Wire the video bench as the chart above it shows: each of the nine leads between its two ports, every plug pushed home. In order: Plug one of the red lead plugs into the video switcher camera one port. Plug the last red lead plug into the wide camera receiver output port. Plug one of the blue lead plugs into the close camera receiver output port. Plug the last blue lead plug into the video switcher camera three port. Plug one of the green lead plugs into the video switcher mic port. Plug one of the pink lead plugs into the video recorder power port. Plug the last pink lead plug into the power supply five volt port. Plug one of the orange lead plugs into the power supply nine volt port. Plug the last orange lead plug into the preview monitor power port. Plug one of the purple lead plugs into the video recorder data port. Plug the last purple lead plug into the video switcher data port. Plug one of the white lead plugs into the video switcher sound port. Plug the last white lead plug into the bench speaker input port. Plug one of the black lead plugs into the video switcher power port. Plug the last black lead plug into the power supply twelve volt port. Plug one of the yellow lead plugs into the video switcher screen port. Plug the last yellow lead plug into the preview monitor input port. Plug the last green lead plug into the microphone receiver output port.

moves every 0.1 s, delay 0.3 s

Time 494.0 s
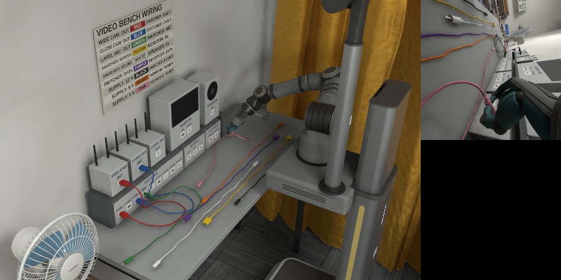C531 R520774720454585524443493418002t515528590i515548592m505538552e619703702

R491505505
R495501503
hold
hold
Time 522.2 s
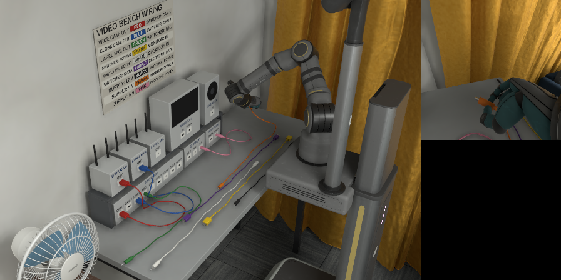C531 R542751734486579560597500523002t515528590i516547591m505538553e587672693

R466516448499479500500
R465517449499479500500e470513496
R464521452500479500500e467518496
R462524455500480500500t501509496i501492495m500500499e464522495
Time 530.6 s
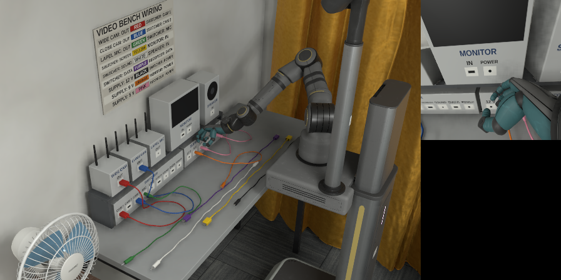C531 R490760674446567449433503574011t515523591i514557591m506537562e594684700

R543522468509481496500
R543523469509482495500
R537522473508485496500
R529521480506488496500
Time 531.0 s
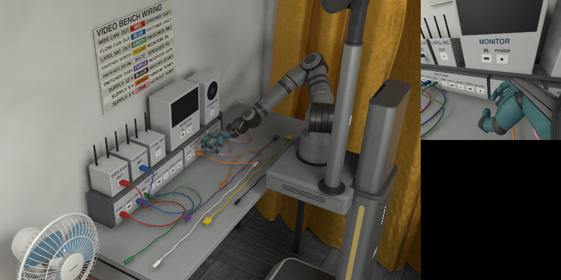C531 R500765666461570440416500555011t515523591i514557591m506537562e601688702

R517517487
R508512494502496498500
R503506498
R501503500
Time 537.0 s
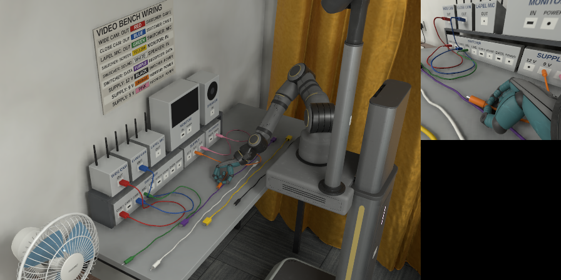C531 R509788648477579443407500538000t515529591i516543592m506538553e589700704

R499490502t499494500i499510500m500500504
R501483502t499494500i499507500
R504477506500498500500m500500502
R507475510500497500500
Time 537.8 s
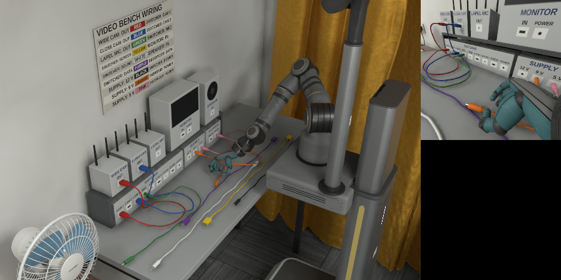C531 R508781653478579443407500536011t514523590i514556592m505537562e592693703

hold
R500500500
hold
hold
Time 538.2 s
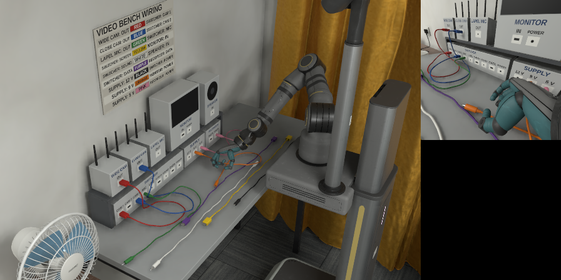C531 R510777656480579442406500533011t514523590i514556592m505537563e598690702

hold
R499502498500499500500
R497505495
R494509491500497500500t500501500i500499500
R492513487500496500500t501500500
R490515485500495500500t501503499i501497499m500500499
R490516484500495500500t500501500i500499500m500500499
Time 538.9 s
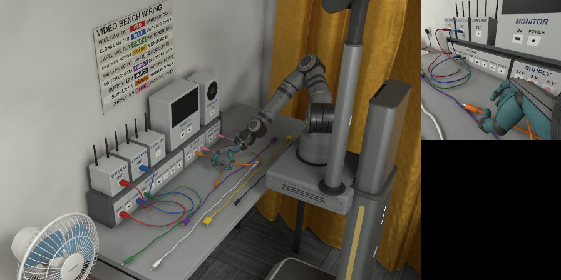C531 R510778655480579441405500532011t514523590i514556592m505537563e597690703

R492515487501496500500m500499500
R495514489m500500501
R497512493500499500500
R498510496
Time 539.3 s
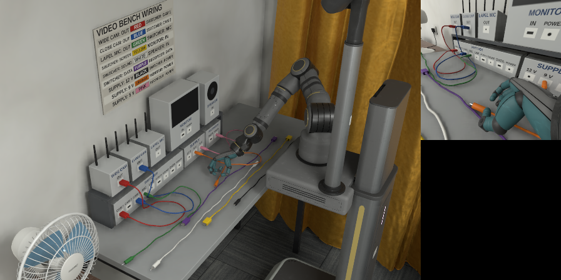C531 R507783650484578440404501527009t515524590i515555591m505537562e590695704

R499507498
R499505499
hold
hold
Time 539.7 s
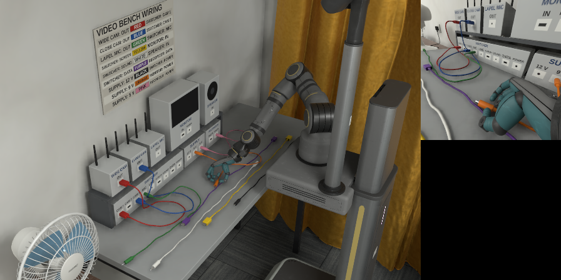C531 R505787647485579440403500525009t514524590i514555592m505536563e586700704

hold
Rt500504501i500495500
Ri501495500
Ri501495500
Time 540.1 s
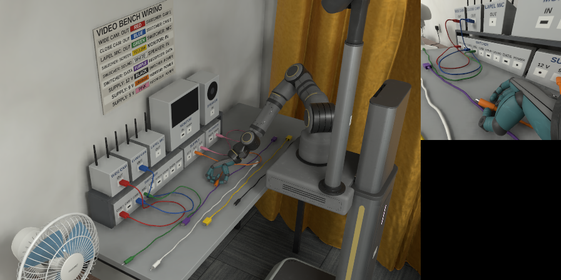C531 R505788647485579440403500525009t515524590i514555592m505536563e586700704

Rt500503500i501495500
Rt499497500i500495500
Rt499500500i500498499m500500499
Rt500505498i501495497m500500498
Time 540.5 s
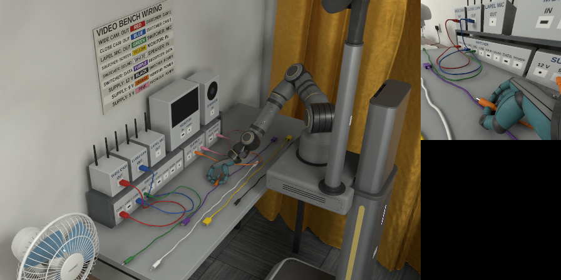C531 R505788647485579440403500525004t515526590i515550592m505537563e586700704

Rt500509497i501492495m500500497
Rt500509496i501492495m500500497
Ri502492496m500500497
Rt501509497m500500497
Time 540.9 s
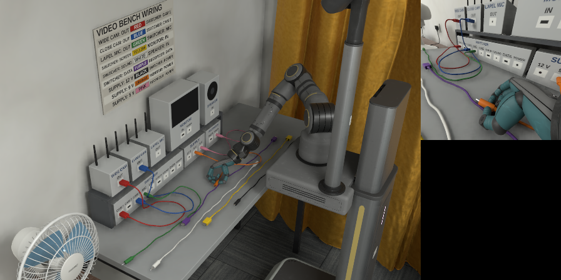C531 R505788647485579440403500525003t515526590i516548591m505537562e586700704

hold
Ri500491495m500500497
hold
hold
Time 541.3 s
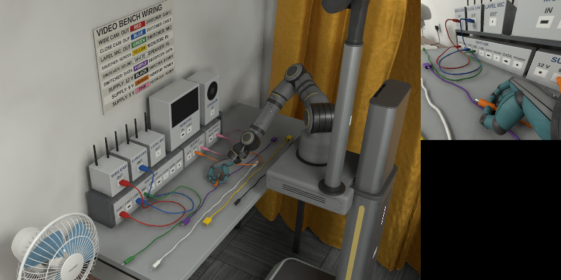C531 R505788647485579440403500525002t515527590i517547591m505537558e586701704

Rt500510496m500500498
R500500500t500512495i502489494
R500498500t501513494i503488493m500501498
R500495500
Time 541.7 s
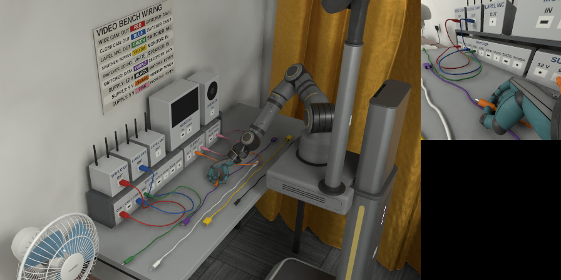C531 R505788647485579440403500525002t516527590i515547591m505537555e586700704

R500489500t501512494
R499483501t501509497i502492496
R497476503500502500500t500506498i501494497
R494472506500505500500
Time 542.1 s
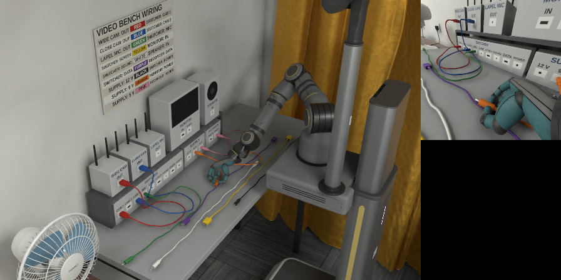C531 R505788647485579440403500525002t515528590i515547592m505538553e586700704

R489470511500509500500
R483471516500514500500e499473491
R477473521500518500500e495474489
R473474525500521501500t501507497i502493496e491474487
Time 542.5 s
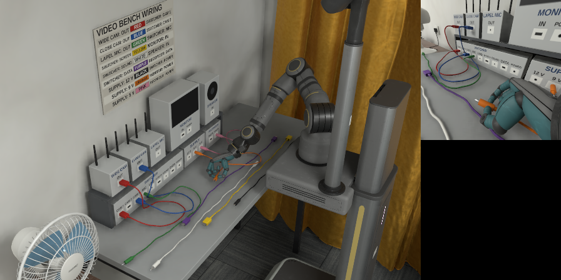C531 R504780647484579441404500527002t515528591i515547592m505538553e587693702

R471475527500523501500e487473484
R471475527500524500500i501492496e484473481
R474477526500524500500t501508496e483474479
R479480522500524500500t501509496i501491495e484477479
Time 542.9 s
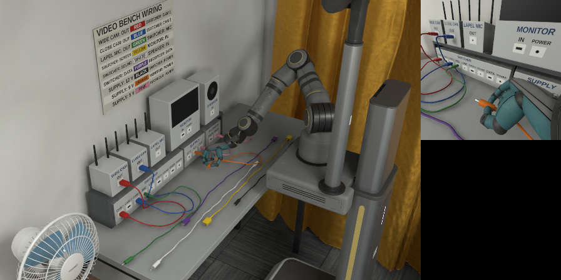C531 R497771654472579445411501545002t515528591i516547592m505538553e585683699

R485483518501524500500t501510495i502490494e485481480
R491487514501524500500t501511494i502489493e486484482
R496490510501523500500t502512494i502488492
R500493508500523500500t502513493
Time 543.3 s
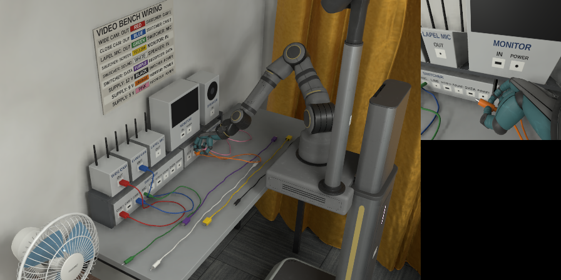C531 R487762664458579455428501569002t515528591i515547592m505538553e580674692

R501494506500523500500t502512494
R502493506500524500500t501511495i502490494
R502493506500524500500i502489493
R502493506501524500500t501513494i502488492
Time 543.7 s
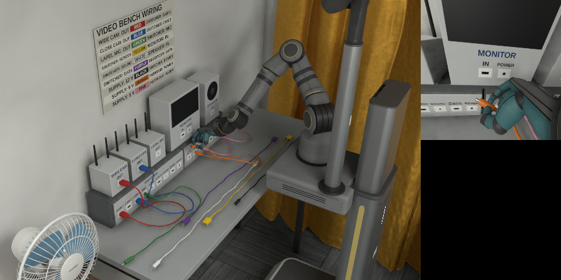C531 R485759668447579469450500587002t515528591i515547592m505538553e575669686

R502494506501524499500t502513493
R503494506500524499500e484504493
R505493505500524499500e485505495
R507493503500524500500t502512494
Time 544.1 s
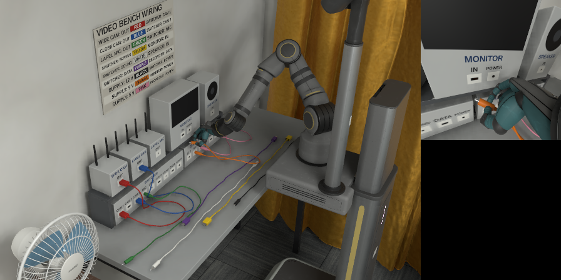C531 R485756671440578485477500597002t514528591i517547593m505538553e570667682

R510492500500523500500
R512492499500523500500t502513493
R513492499500523500500
R512492500501523500500
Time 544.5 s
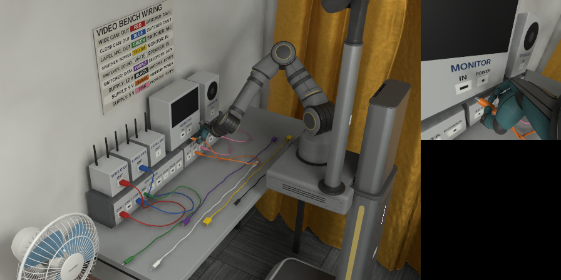C531 R487754673439579503506500600002t515528591i516547592m505538553e565668679

R510493501501522500500t502512494
R505494503500519500500
R498497506500515500500
R492499509500510500500t502508496i501492495
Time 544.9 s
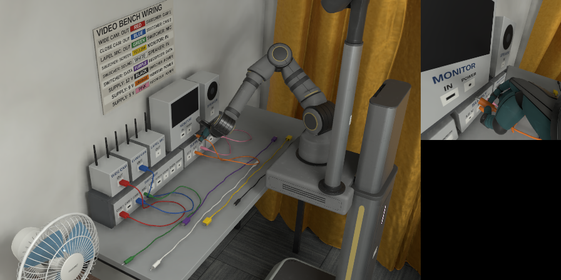C531 R491751673442579520534501594002t515528591i516547592m505538553e561669676

R487501511t501506497i500494496
R487501510500502500500
R490501507
R494500504
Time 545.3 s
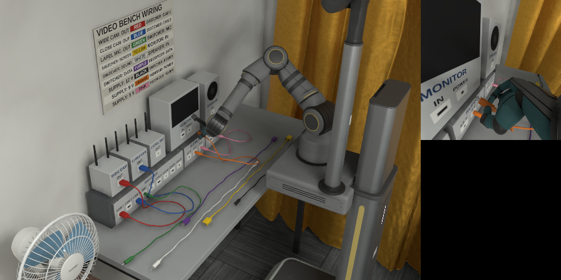C531 R491750675447579532552500586002t515528591i516547592m505538553e557671675

hold
hold
hold
hold
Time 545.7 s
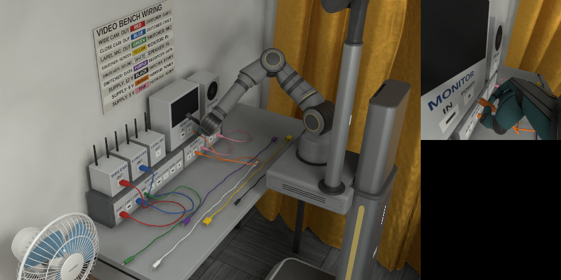C531 R487750678448579533553500585002t515528590i515547592m505538553e555673675

R499498502497499495500e502503504
R497497503495497491500
R496497504493496488500
R495497505493496489500
R495498504495497492500
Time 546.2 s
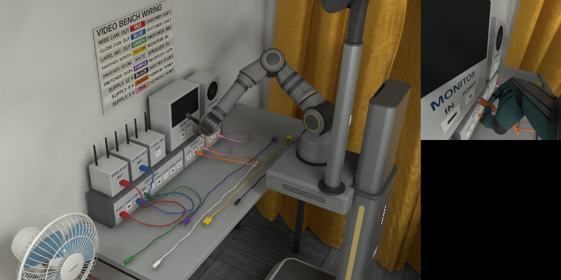C531 R487750678449580532553500585002t515528590i515547592m505538553e555673675

R495499504
R496500504
R496500503
hold
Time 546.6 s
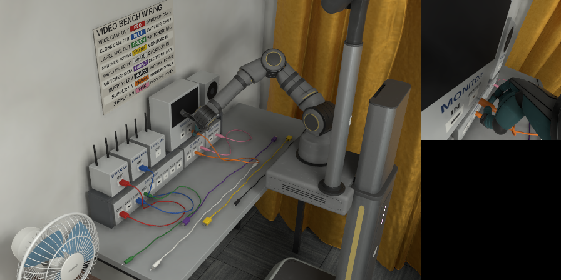C531 R486750679458588524549500587002t515528590i515547592m505538553e556674676

Rt501507497i502493496
Rt501508496i502492495
Rt501509496i502490495
Rt501510495i501489493
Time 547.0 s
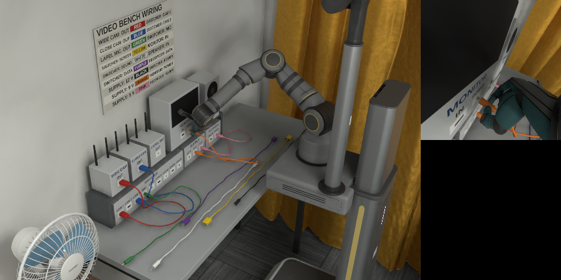C531 R484750680459588523549500587002t515528590i515547592m505538553e555675676

R499499501t502512494i501488492
Rt502515492i501484489
R498499500500499501500
R497499501i503485490
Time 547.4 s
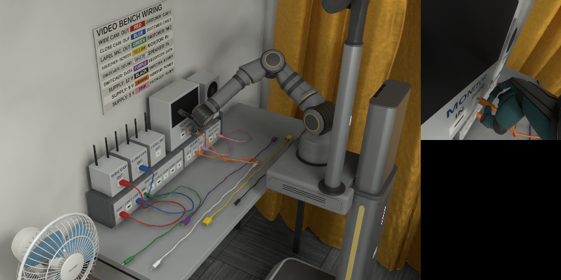C531 R485750680459588523549500587002t515528590i518548593m505538553e555675677

R496499501501499502500
R495499502501498502500i504484489
R493499502501498502500
R492498502501498502500
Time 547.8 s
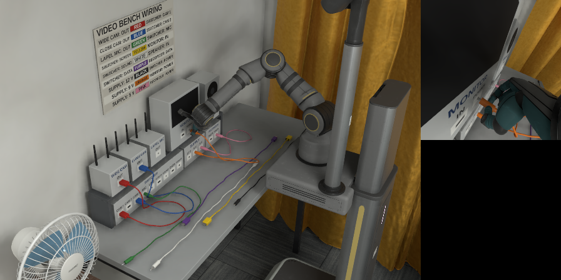C531 R484750680459588523548500588002t514528590i515547592m505538553e556675677

R492498502
R491499503501498501500
R492500503
R493499502
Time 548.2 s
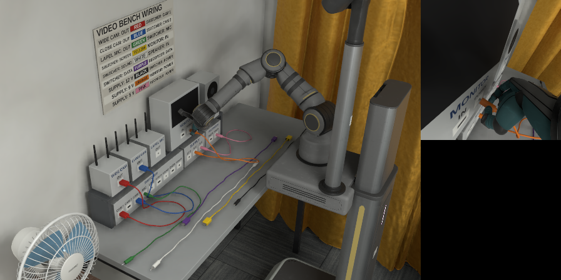C531 R483749680457587523547500588001t514529590i515548593m505538553e556675676

hold
hold
hold
R494500501t504513494i503485490
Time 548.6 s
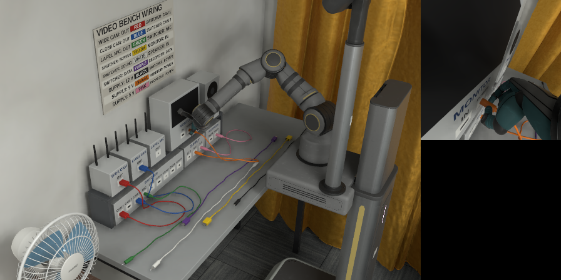C531 R482749681456587523546500589001t513529590i515548593m505538553e555675676

R495500501t503509496i502489494
R496500500t501503499i501496498
R498500499t500499500i499500500
R499500498t500498500i499501499
R501500498t500499500i500499499
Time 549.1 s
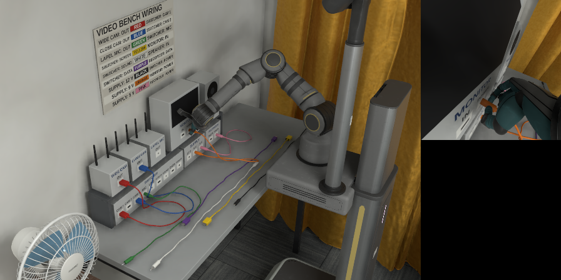C531 R482749681456587523546500589002t513529590i517549593m505538553e555675676

R502500498t500499500i500500499
R503498498t500496500i499503499
R505494497t500494501i499508499m500499504
R508488496t501496501i499508499m500498506
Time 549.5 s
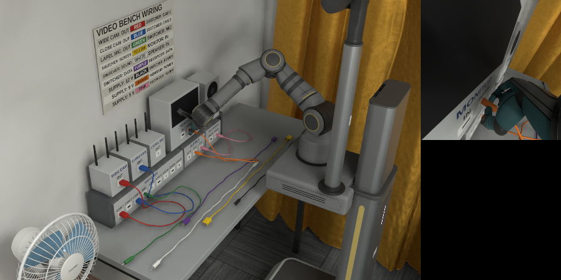C531 R482749680455586523546500589004t513527590i515550593m505538553e555675676

R511482494i500504499m500499506
R514478493i500499500m500500505
R516476491i500498500m500501504e515484498
R518476489e516484498
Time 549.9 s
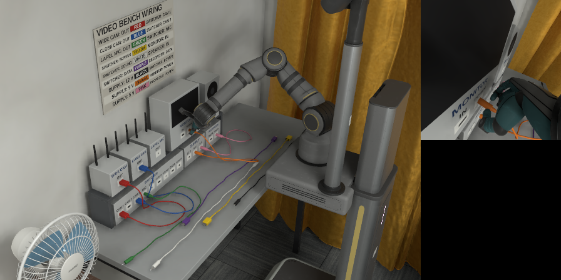C531 R484746679455586523545500589012t514523591i514558592m505536557e557673676

R519479489
R519483489
R516488491
R511493494
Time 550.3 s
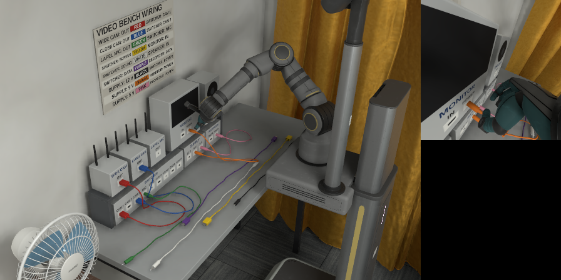C531 R489738675455586523545500589012t514522591i514557592m505537562e562667675

R506496497
hold
hold
hold
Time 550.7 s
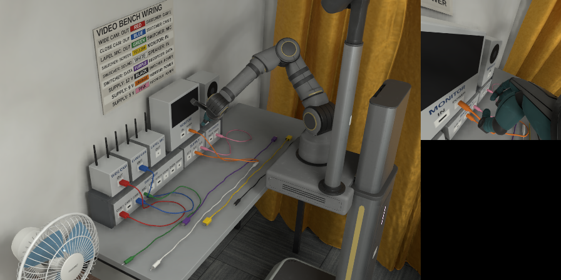C531 R495734672455586523545500589012t514522591i514557592m505537562e566663674

R500500501
Rt500498503i499503505
Rt500489510i498513511
Rt499477513i498525512
Rt501474509i500524507
Rt500479502i501518500
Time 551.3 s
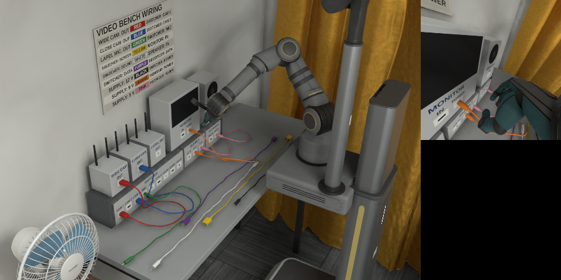C531 R495734672455586523546500589014t514521593i513559595m505537562e567662673

Rt499489499
Rt498494499
hold
hold
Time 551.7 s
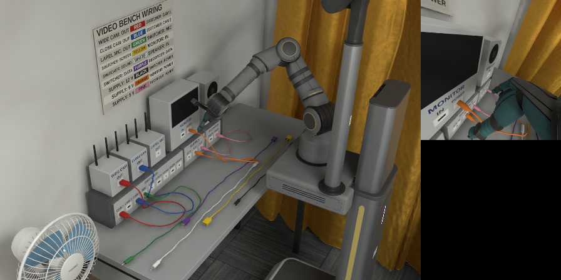C531 R495734672455586523546500589056t514493604i513587604m505537562e567662673

hold
R503501503500502500500t500502501i500501500
R508503505500505500500t500503501i500497501
R515507510501509500500t500505501i500495500
R521510514501513501500t500508501i500493501
R527514518502517501500t500511501i500490500
R531516521502521501500t500512500i500489500
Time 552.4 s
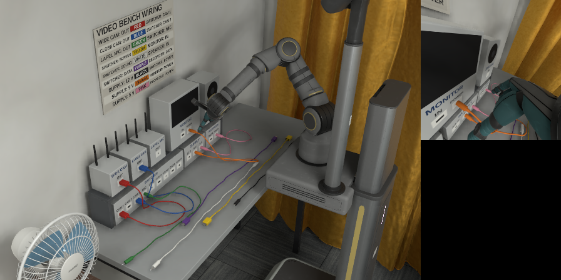C531 R496735673456587524547500588058t513491604i513586605m505537562e567662673

R534517522503522500500t500510500i500490500
R535518522503523500500t500509500i500490500e500507509
R534518522503522500500t500510500i500490500e501508511
R534518523502522501500t500509500i500495500
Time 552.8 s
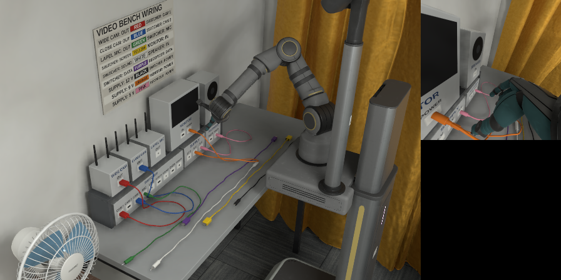C531 R504739678460585534563499578040t513502605i513574606m505537562e568662674

R534518523502522501500t500508500i500494500
R534518523503523501500t500500499i500494499
R534518523503523500500t500504499i500490498m500500499
R534517523503522500500t500501500i500499500m500500501
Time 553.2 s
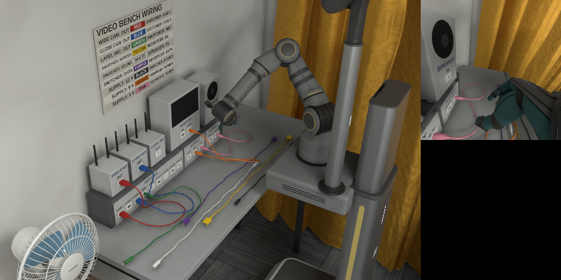C531 R517745686471584546582497558023t513514605i513562606m505537562e568665677

R534517523502522500500t500505500i500497500m500499500
R534518523502522501500t500501500i500504500m500500501e507510515
R534518523503522501500t500501500i500503500e508511516
R534518523503522501500
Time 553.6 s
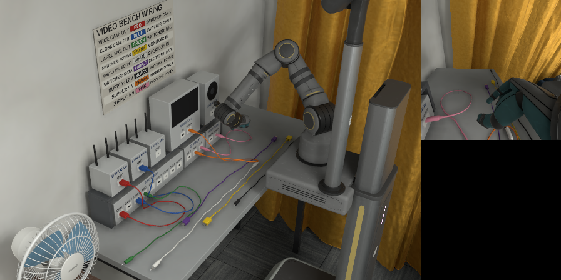C531 R529752695484582555594497533015t513518604i513555605m505537562e569667681

R533517524503522501500
R533518524502523501500
R534518524502523501500
R534518523502522501500
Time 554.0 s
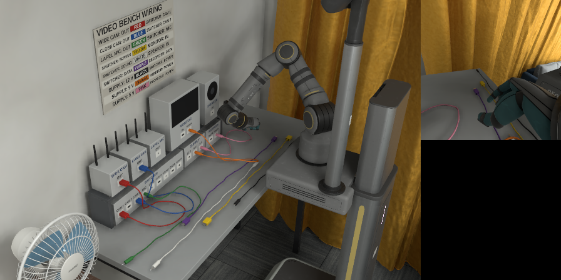C531 R542758703498580560600497507015t513520604i513558605m505537563e572670686

R533518523503521501500
R530518522503520500500e512515514
R525518518502516500500
R519518513501512500500
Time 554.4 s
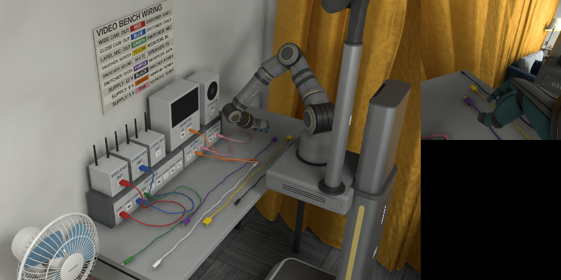C531 R554764711514578561598498479015t513520604i513559605m505537563e576674691

R511515508501507500500
R505510504501504501500
R502506501
hold
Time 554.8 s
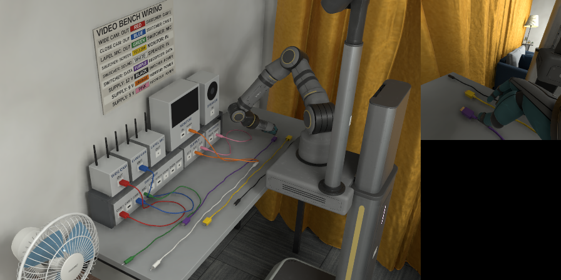C531 R564771718527577558591499459015t513520604i513559605m505537563e579679695

hold
hold
R500502503
R501504506500501500500
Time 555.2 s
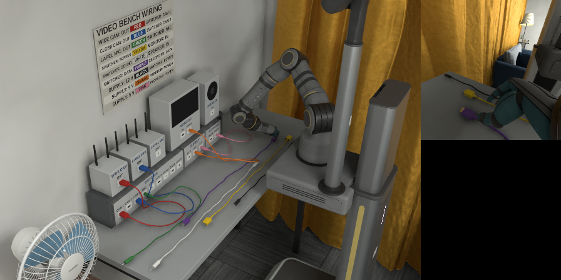C531 R566774719528576558590501456015t513520604i513559605m505537563e579681696

R504509510500503500500
R506513513500504500500
R507517515500504499500
R506517516500504500500
R505516513
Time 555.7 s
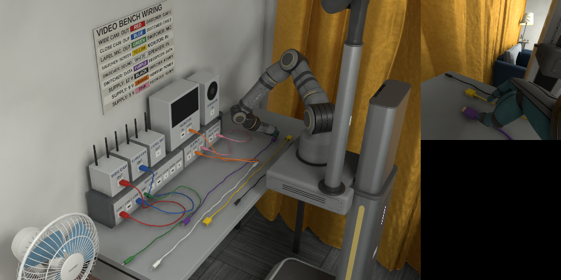C531 R566775720529576558589501455015t513520604i513559605m505537563e579682697

R504514510500502500500
R503512506
R502510504
R501508502
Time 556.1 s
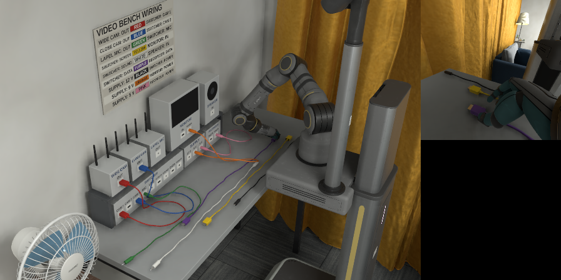C531 R568781725532576556587500450015t513520604i513559605m505537563e579688699

R501505502
hold
Rt499500500
Rt499503500i500498500
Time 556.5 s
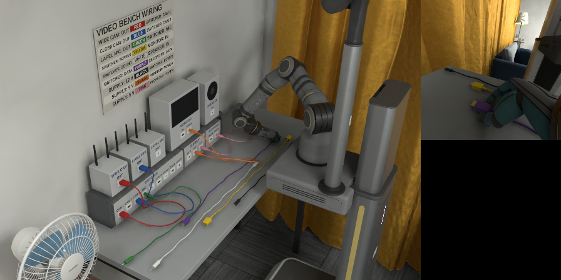C531 R569785727533576556586500450015t513520604i513559605m505537563e578691700

Rt499505500i500496500
hold
Rt499505500i500496500
Rt499504500i500496500
Rt499505500i500495500
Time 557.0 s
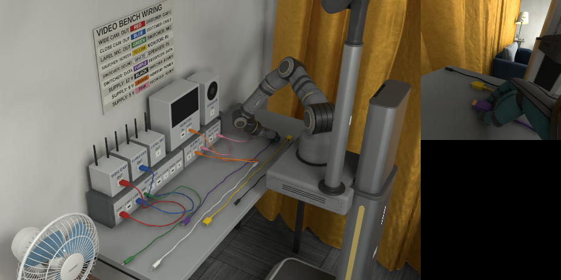C531 R569785727532576556586500450012t514522605i513557605m505537563e578691700

Rt499505500i500495500
Ri500494500
Rt499505498i500495498m500500499
Rt500509497i501491497m500500497
